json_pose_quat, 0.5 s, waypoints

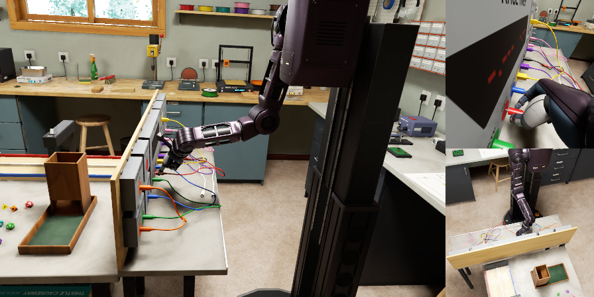R 474 -200 82, 54 7 -84, -13 -98 -17, 5, tips 12 27 105, 13 50 106, 5 38 53, -9 36 47, -18 35 43. Base. Camera 357 869 611, -9 -92 -38, -100 7 6
{"arm": {"position": [0.474, -0.200, 0.082], "rotation": [0.065, -0.954, 0.086, -0.280], "gripper": 0.005, "thumb": [0.012, 0.027, 0.105], "index": [0.013, 0.050, 0.106], "middle": [0.005, 0.038, 0.053], "ring": [-0.009, 0.036, 0.047], "little": [-0.018, 0.035, 0.043]}, "base": [0.000, 0.000, 0.000]}

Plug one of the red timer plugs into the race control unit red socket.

{"arm": {"position": [0.466, -0.200, 0.080], "rotation": [0.069, -0.955, 0.064, -0.283], "gripper": 0.012, "thumb": [0.013, 0.022, 0.105], "index": [0.013, 0.057, 0.105], "middle": [0.005, 0.037, 0.060], "ring": [-0.009, 0.034, 0.054], "little": [-0.018, 0.033, 0.047]}}
